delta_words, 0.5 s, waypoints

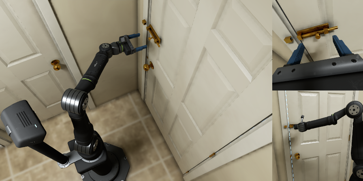R 17 1165 876, 90 15 42, 42 0 -91, 84. Camera 2425, -1 90 43, 100 1 0

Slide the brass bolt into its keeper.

R right 43 down 7 away 19 tipaway 0 close 44
